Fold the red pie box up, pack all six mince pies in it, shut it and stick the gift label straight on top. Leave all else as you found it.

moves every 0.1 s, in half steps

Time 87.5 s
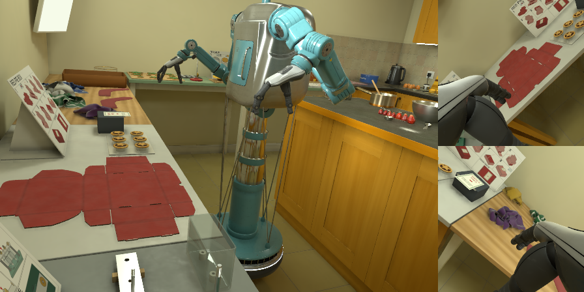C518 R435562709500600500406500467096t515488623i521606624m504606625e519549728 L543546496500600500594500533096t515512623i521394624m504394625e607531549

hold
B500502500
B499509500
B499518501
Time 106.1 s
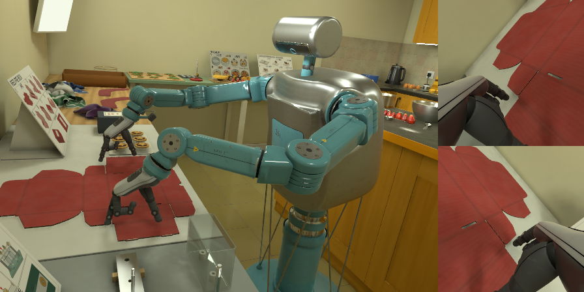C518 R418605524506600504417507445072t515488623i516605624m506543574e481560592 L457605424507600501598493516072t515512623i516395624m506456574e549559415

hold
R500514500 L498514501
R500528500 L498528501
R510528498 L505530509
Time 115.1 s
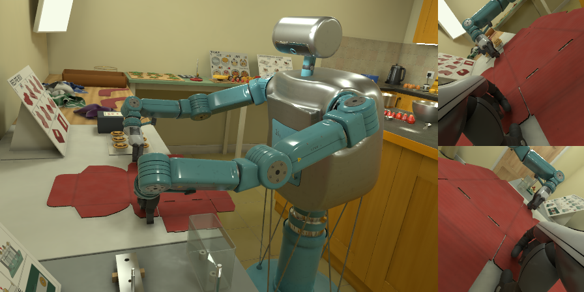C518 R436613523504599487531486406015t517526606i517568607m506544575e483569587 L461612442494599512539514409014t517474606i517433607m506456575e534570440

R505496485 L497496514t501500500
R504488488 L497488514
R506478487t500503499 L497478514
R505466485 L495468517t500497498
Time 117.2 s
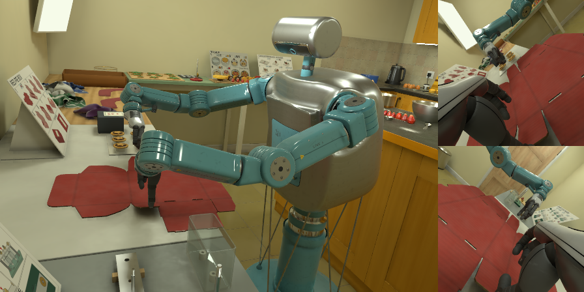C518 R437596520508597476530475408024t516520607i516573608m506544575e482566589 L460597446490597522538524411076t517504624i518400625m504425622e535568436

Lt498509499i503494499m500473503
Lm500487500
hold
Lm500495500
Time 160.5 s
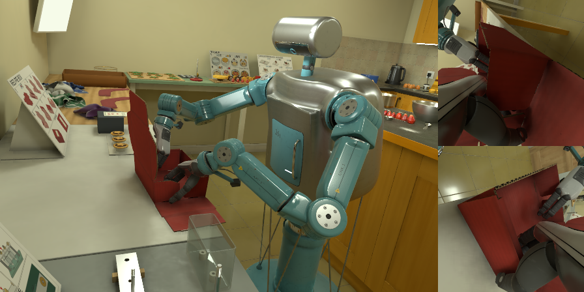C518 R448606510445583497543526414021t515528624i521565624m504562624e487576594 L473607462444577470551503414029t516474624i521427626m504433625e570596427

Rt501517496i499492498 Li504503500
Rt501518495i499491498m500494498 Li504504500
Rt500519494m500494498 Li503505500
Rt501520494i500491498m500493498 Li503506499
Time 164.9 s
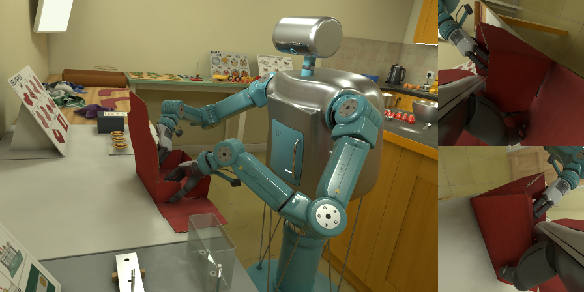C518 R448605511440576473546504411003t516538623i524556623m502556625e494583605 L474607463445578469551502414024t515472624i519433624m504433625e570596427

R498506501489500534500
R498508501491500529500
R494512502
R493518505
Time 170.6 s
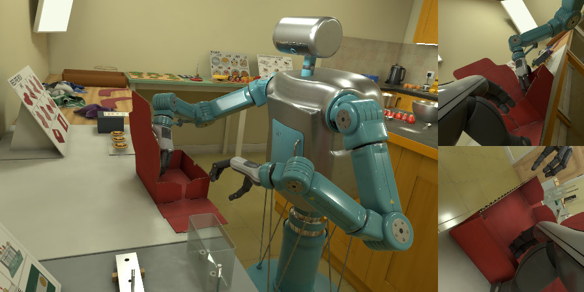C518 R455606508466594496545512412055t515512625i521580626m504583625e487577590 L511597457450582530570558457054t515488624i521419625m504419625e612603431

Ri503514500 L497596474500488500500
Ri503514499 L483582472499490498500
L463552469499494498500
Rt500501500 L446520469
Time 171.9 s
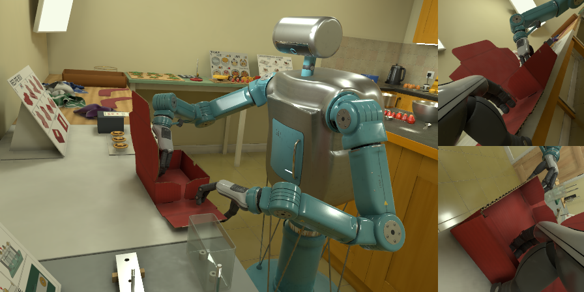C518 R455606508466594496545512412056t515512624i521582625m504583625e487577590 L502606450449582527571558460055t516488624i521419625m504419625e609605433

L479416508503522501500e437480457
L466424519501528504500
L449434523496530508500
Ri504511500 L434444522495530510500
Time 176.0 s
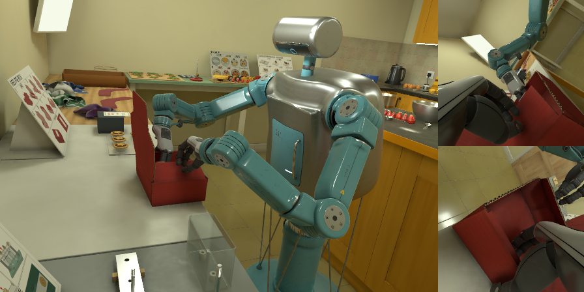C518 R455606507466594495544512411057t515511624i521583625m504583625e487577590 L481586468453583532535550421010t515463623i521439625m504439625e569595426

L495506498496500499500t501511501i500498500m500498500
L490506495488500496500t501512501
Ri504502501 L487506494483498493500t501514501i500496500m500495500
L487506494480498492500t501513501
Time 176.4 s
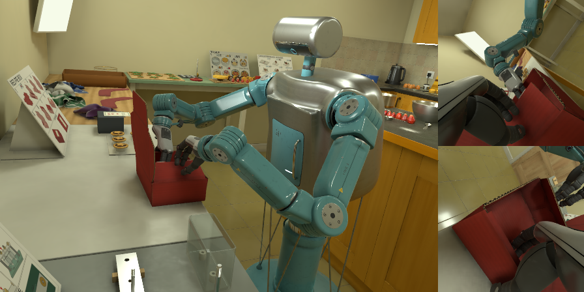C518 R455606507466594495544512411056t515511624i521582625m504583625e487577590 L480586467455586525536543418020t515471624i521437625m504436625e567592425

L487506494478498493500t501513501i500494500m500495500
L487504492479498495500i500495501
L487504492484498497500t499502500i500492501m500495500
L488506491491498499500t499497500i500493501
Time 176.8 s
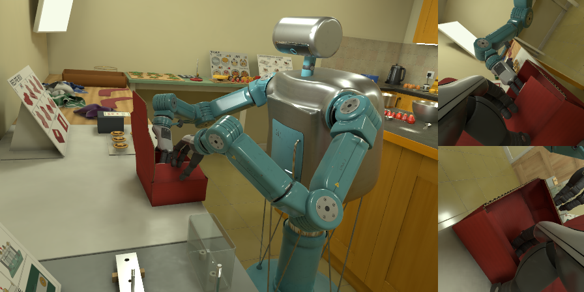C518 R455606507466594495544512411056t515511624i521582625m504583625e487577590 L479587466458590514538531413036t516483625i521432625m504432625e563588423

L488508490499500503500t499499500i499490500m500494500
L488510490501500504500i499492500
L490510489501498504500t500503500i499491499m500495500
Ri504503501 L490508489501498504500i500493499m500496500
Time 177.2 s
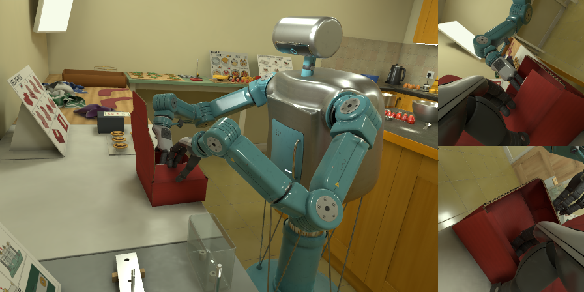C518 R455606507466594495545512411056t515511624i521582625m504583625e487577590 L477588463456589512539531413044t515482625i520421625m504425625e563589423

L487510488504500505500t500504499i500494499m500496500
L483514489512500510500t500503500i501497500m500497500
L482518492519498512500
L482518492522496513500i501501501
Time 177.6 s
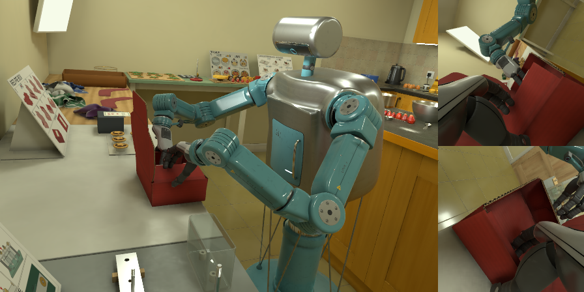C518 R455606507466594495545512411056t515511624i521582625m504583625e487577590 L474590462451586518537538415052t515485624i521415625m504421625e566592424

Ri504503501 L484516491519498512500i500503501
Li500504501
Li500505500
Li500506500
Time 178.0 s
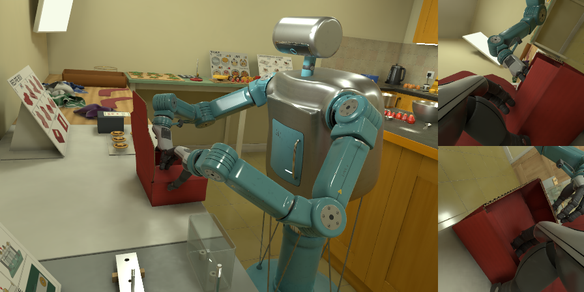C518 R455606507466594495545511411056t515511624i521582626m504583625e487577590 L472592461445580526535550420052t515486625i521416626m504421625e568594427

Li500506500
Li500506500
hold
Li500504500
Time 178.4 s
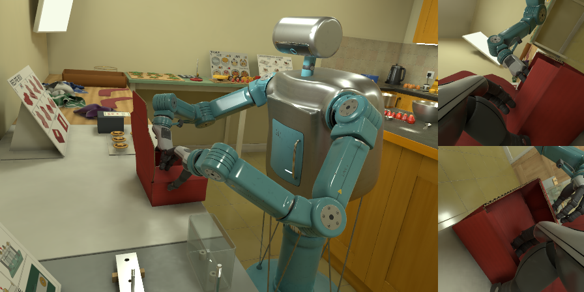C518 R455606507466594495545511411056t515511624i521582626m504583625e487577590 L472592461446580526535549420050t515486625i521420626m504421625e568594427

Li500504500
L497504499496498499500t500497500i500505500m500503500
Ri503503501 L498510501484496502500t500495500i500504500m500502500
L499518503472494504500t501486498i500509498m500505499
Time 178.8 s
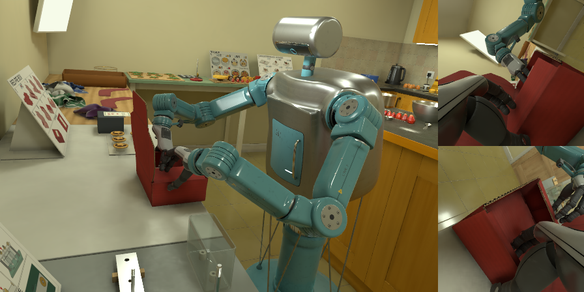C518 R455606507466594495545511411056t515511624i521582626m504583625e487577590 L472592460445581521536546418047t515484625i521422626m504423625e568594426

L499518504467492503500t502476495i500516497m500508499
L498516505467494502500t502478495i500516497m500508499
Ri504503500 L496516508466496500500t501488498i500509499
L495518510464496500500t501495499i500503500m500501500e487496505
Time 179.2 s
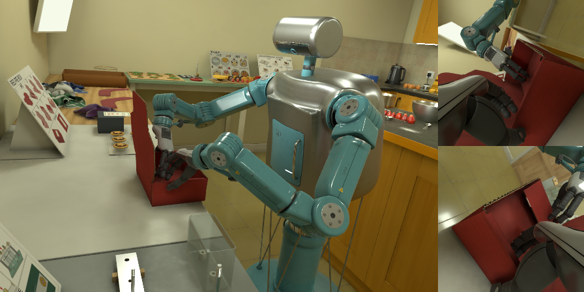C518 R455606507466594495545512411056t515511624i521581626m504583625e487577590 L472595460443582501539528412027t515473623i521432624m504430624e568593424

Ri504504500 L495524508464498494500t501500500i500499500m500498500
L494530506464500488500t501500500m500499500
L493534505464500483500
L494536502466500483500t501502501i500497501m500498501
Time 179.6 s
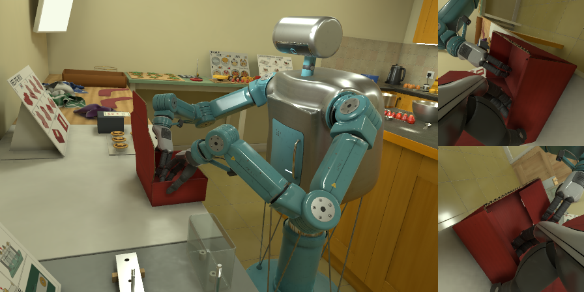C518 R455606507466594495545512411056t515511624i521583625m504583625e487577590 L472599460447582478541502409030t514475623i521430624m504430624e563590425

L494538500469500479500t501497500i500501501m500500501
L493534498473498478500t501489498i500507499m500502500
L495520498482498485500t503475493i500517496m501508498
L497508499493500492500t504465485i500524492m501512496
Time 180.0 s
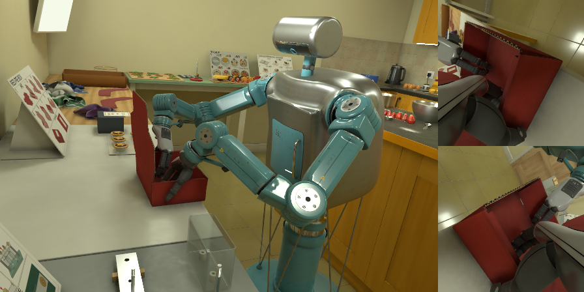C518 R455606507466594495545512411057t515511624i521583625m504583625e487577590 L472605460459582460540476411026t515472624i521431625m504432624e556587428

L499508496t504465485
Lt504464484i499525491m500509497
L497506503501500497500i499522492m500507498
Ri504504501 L496504508t504470486m500506499
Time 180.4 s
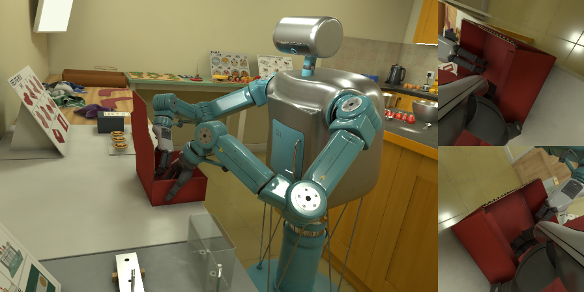C518 R455606507466594495545512411056t515511624i521581625m504583625e487577590 L472605458461582458540475412005t515462621i521443622m505442621e556586427

Ri504505501 L496504506501502497500t505470485i499516494
L496504506501502497500t505469484i498517493m500505499
L495504504
Ri505505501 L495504504501500497500
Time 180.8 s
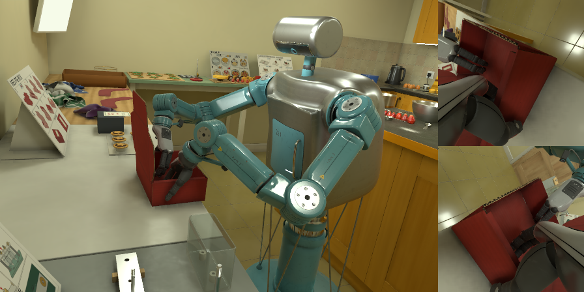C518 R455606507466594495545512411056t515511624i521581625m504583625e487577590 L472605458462583459540474412004t515462622i519443623m504444622e555586427

L494504502m500505498
Ri505505501
hold
Ri504506501
hold
Lt505469484i501517493m500506497
Lt504470485
L496504499503502508500t502485494i501508497m500503498
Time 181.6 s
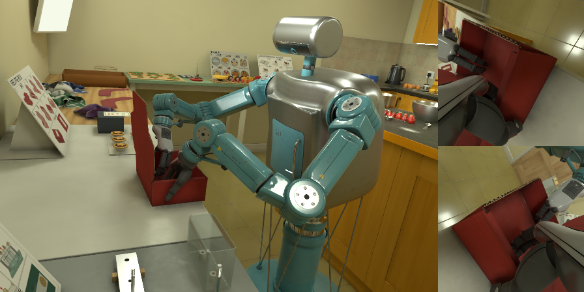C518 R455606507466594495545512411056t515511624i521582625m504583625e487577590 L472605458463583459540474412004t515462622i520442623m504444622e555586427

L497504499504504522500t500501500i499500500m501500500
Ri504506501 L499504498503506533500i499499500m500499500
L501504496503506537500t500501500i499499500m500498500
Ri504507501 L502502495505506537500
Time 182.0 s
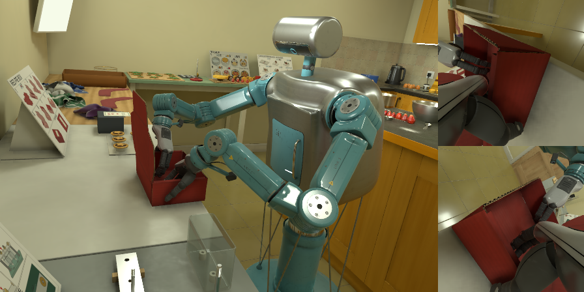C518 R455606507466594495545512411056t515511624i521582626m504583625e487577590 L472605458445575462541484410008t515464622i519441623m504442622e564591425

L502500495504506535500
L501500496503504526500
L499502496500502513500m500501500
Li499501499
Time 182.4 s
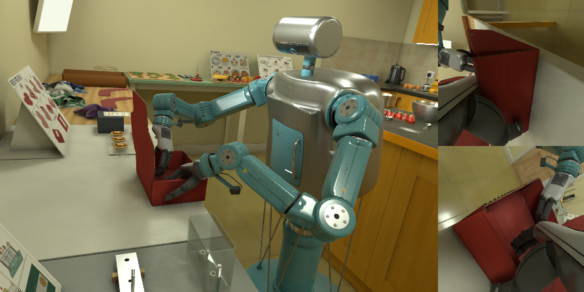C518 R455606507466594495545512411056t515511624i521582626m504583625e487577590 L472604458432564465540493409009t515464622i519440624m504441622e573594423

L499504498t500501501i500499500m500496503
Lt500501502i502495502m500494503
Li503494502
L499506498t500499501
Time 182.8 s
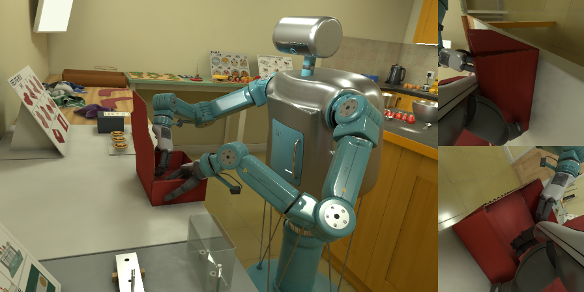C518 R455606507466594495545512411056t515511624i521582626m504583625e487577590 L472604457432564465540493409015t515465624i520436625m504436625e573594423

Ri504507500 Lt500496500
Lt500496500
Lt500496500
Lt500501500i500501500
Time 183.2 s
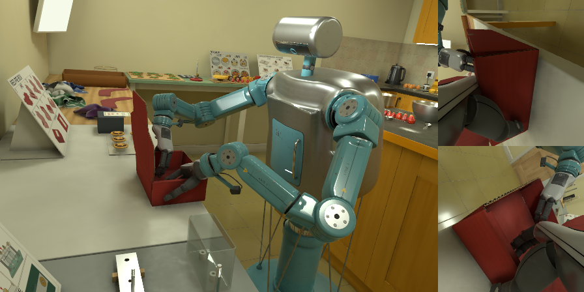C518 R455606507466594495545512411057t515511624i521582625m504583625e487577590 L472604457432564465541493409013t515462624i521434625m504435625e573594423

Lt502486494i499511497m500505498
Lt504472486i499520493m501510496
Lt505464480i499524490m501513495
Ri504507500
hold
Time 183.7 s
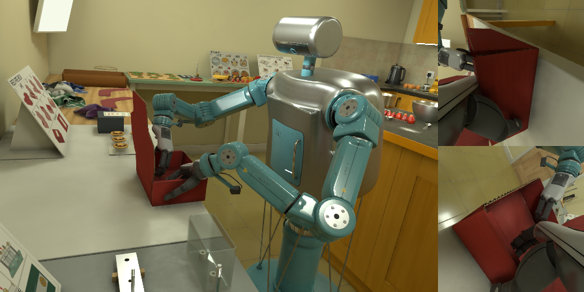C518 R455606507466594495545512411057t515511624i521582625m504583625e487577590 L472604457432564464541493409004t516459623i524440624m505441623e573594423

hold
Lt504466480
L500508500
hold
Ri503506501
L500510500
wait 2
L500514500
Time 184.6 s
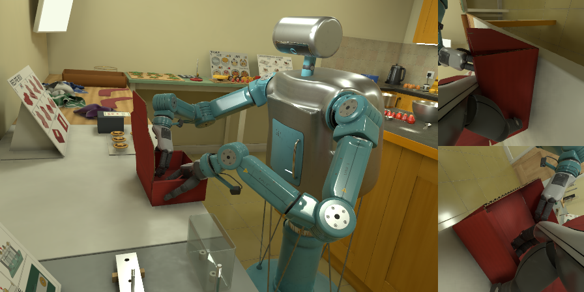C518 R455606507466594495545512411057t515511624i521582625m504583625e487577590 L472604457432564464541493409003t516459623i524440624m505440623e573594423

L501520497
Ri504506501 L501526497
L502532495t505468482
L502534495t502484493i498509496m500504498
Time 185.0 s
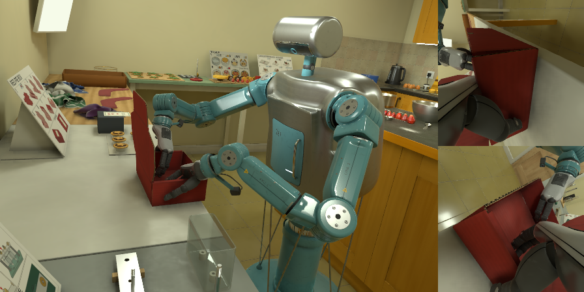C518 R455606507466594495545512411057t515511624i521583625m504583625e487577590 L472604457432564464542494409004t515459623i524441624m505440623e574594423

L502536495t501500500i500499500m500500501
Lt501501500m500499500
L502536493t501501500i501498500m500498500
hold
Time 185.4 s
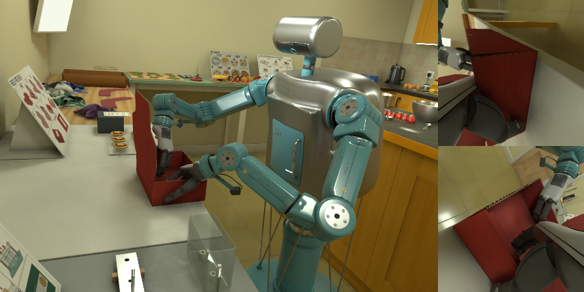C518 R455606507466594495545512411057t515511624i521583625m504583625e487577590 L472606457434566465542494409008t515462623i524439624m505439624e573594424

Ri505505501 L499532492
L499532492m500501500
L499534492t501498499i500501500m500502500
Li500502500m500503500
Ri505505500 Li499504500
Lt502497499
Li499504500m500502500
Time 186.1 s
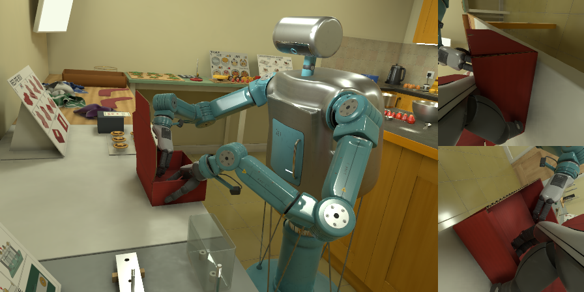C518 R455606507466594495544512411057t515511624i521583625m504583625e487577590 L472606458434567466541494409007t516462623i523440624m505441624e573594423

hold
Lt502496499i500504499m500502499
hold
R501528502 L501530491i500504499m500502499
R504514499509506501500 L499520492t502495499i499504499
R504502494510512503500t500503501i502499501m500497500 L498510494
R503500497503508508500t500507500i500496500m500498500 L497498497t501494498i499505498
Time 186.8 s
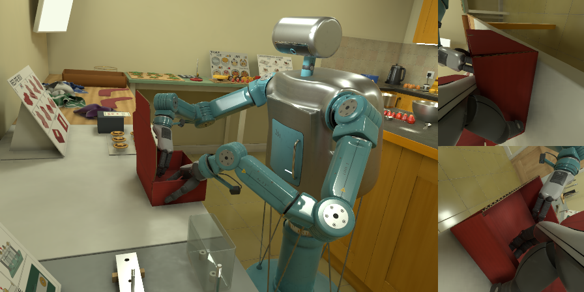C518 R455606507466594499540514409056t515512624i523582626m504582625e487577589 L472606458434567466541493409006t516462623i524441625m505441624e572594423

R498502501497500514500t501516498i498490499m500495499 L497490497
R494502506492498518500t502531493i498480496m500491498 L498490501t501493497i499506498m500502499
R494500506492498518500t503539488i499475494m500487497 L499494503t500492497
R494500502492496518500t503533489
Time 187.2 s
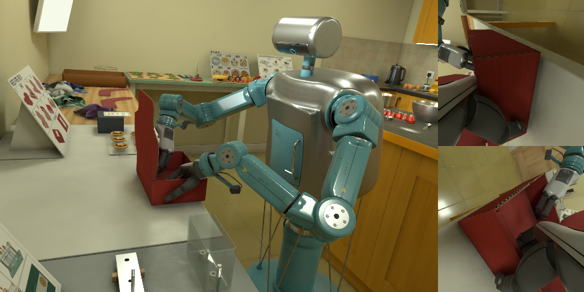C518 R454606508456589495538514409024t517530622i521564622m504573624e488579594 L472604456432564464541492409007t517465624i523444623m505443623e573593423

R496500499489496517500t502525491i500487497m501488498 Lt500488496m500499500
R497498499487496517500t497486504i500514505m500502503 Lt500484494i500498500
R497498499487496517500t497486504i500513505m500503503 Lt500483494i500497501
R497500499489498517500t498494502i500508503m500504502 Lt500482494i500497501
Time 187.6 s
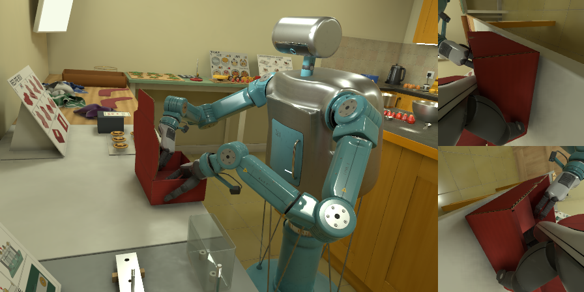C518 R452605508445583487539512409025t516527624i521566625m504568625e491581599 L472604457432564465540493409006t517463623i523443624m505442623e573594423

R494502502491498516500t500511498i500494499m500498500 Lt499498500i498495502m499499503
R493502505489498517500t502524493i500486496m500494498 Lt499496499i497503499m500499501
R493500505489498517500t502523493i500487496m500494498 Lt501482493i497513495m500505498
R494500502489496517500t503529488i499485494m500492497 Lt504467483i498522490m500510495
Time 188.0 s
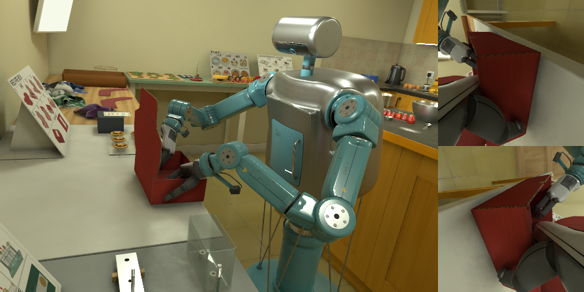C518 R450605509436574481539510408010t517536622i521557623m504564624e494583603 L472604457432564465540493409007t516464624i521443624m504441624e573594423

R494500502489496517500t503529485i499485493m500492497 Lt505464480i499520490m500510495
R494502502489498517500 Lt505464480i500520490
R496500501490498514500t503529485i499482492m500494498 L499502504
R498500501495498508500i499480491m500494498
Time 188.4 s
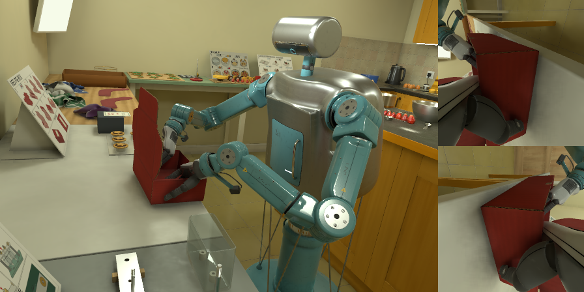C518 R449604510429566475539508408004t516540621i520558623m504559622e497585608 L472604457432564465540493409003t517462623i522444624m504444623e573594423

Rt504529485i500479491m500493498
Rt504530485i501478491m501493498 Lt503465481
Rt501531484i494480491
hold
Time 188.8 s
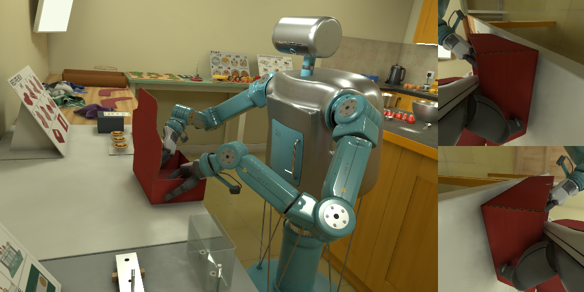C518 R449604510428564474540507409004t518539622i522557624m505558623e497585608 L472604457432564465540493409003t517462623i522444624m504444623e573594423

R496500501 L497502503
R487502511500502500500i498478489m500493497 L485502512500504500500
R476502522500504500500 L471502521
R471502525500504500500 L465502526501506502500
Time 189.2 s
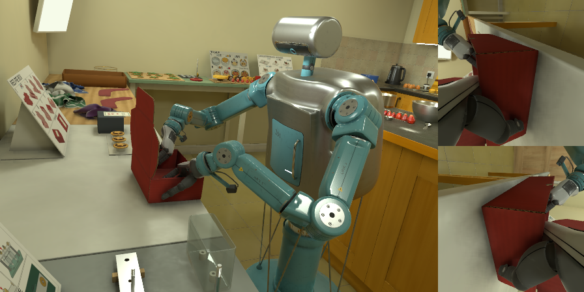C518 R446604512428564475539507408004t517539622i521557624m505558623e497584609 L469604459432564466539493408003t517462623i522444624m504444623e570594425

R471500525499504503500 L465502526
R473500525499504503500 L466500523498506501500e468502524
R477502523500504500500 L470502524498506501500e470502524
R484500514 L480502516
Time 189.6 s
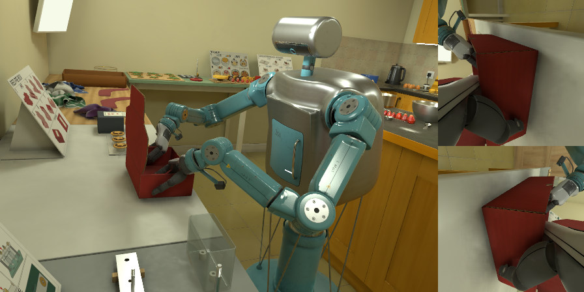C518 R441604518427564476536507407004t517539622i520557623m504558623e497582612 L462604464430564468536493407003t517462623i522444624m504444623e563594429

hold
R499500498
hold
Rt502530485i500480490 Lt502466482i498520491m501507497
R496500495t501515494i500490496m500497499 L500500500500500500500t501483493i498510496m500503498
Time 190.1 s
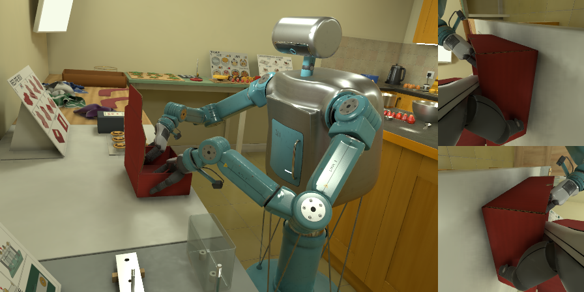C518 R440604518427564477536507407004t516539622i519557623m504558623e497582613 L461604465430564468536493407003t517462623i521444624m504444623e562594430

R490498491501496502500t501500500i501500500m500501500 L499500496501496502500t501500500i501500500m499500500
R485496488501492502500t501499500i501501500 L496498495501494502500t501501500i504499500m500499500
R483496489498492501500t501499499i500502500m500502500 L496496495501494502500t501501500i502498500m500498500
R488476491501496496500t500499499i500502500m500502500 L499474496501494497500t500501500i501498500m500497500
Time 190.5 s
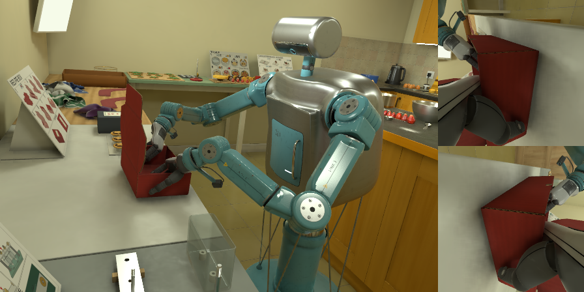C518 R437604516427564474539507408008t517536623i520559624m504559623e495581611 L460603464431564466539493408007t517465624i522442624m504443623e561594430

R497442497504498492500t500498499i500503500m500504500 L502442499504496492500t500502499i501497500m500496500
R503418503505500485500t499488501i501512501m500511501 L504416501508498487500t499512500i500489500m500490501
R507414508503502478500t499485502m500510502 L511412500514500484500t498515500i499488501m500489502
R506434506499502481500t499488502i501508501 L510434498512500487500t498511501i499491501
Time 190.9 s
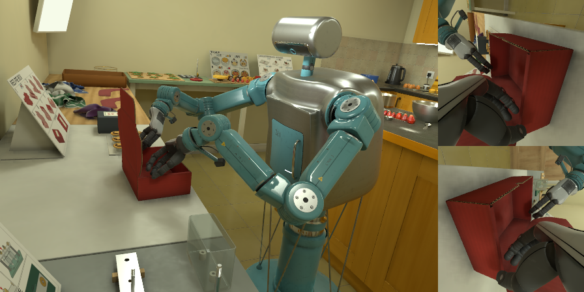C518 R437589517435571475541505409026t516527623i520568624m504568624e490574608 L462589464438571468541495409026t516474624i522432624m504434624e554587429

R503470503501500491500t499495501 L504470501m500495501
L500494500t499500501
Lt500499500
hold
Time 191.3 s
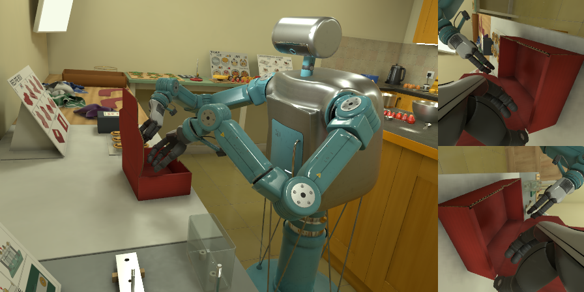C518 R438585517438574475541504409034t515522624i521571625m504571625e488572607 L462585464440574470541497409034t515478624i522429625m504429625e552585428

hold
hold
R501500502
R501498502 L502500499
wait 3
Ri500501501
Rt500496501i500506502m500496498
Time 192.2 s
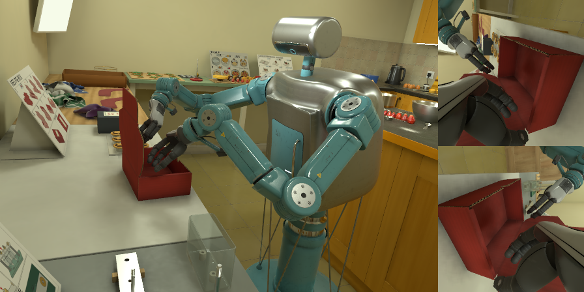C518 R438585517437574475541504409034t515522624i521572625m504571625e488572608 L462585464440574470541497409034t515478624i522429625m504429625e552585428

Rt500485502i498518502m500483486
Rt500474500i496525500m501473466
Rt500471498i495526498m502479461
Rt500478497i496519496m502490465
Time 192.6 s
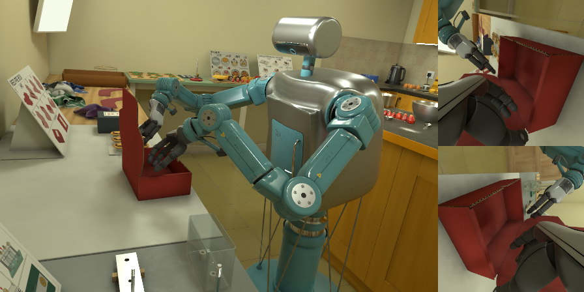C518 R438585517437574475541504409062t515495625i517599626m506544588e488572608 L462585464440574470541497409034t515478624i522429625m504429625e552585428

Rm501497484
Ri499504499m500498493
Rm500500496
hold
hold
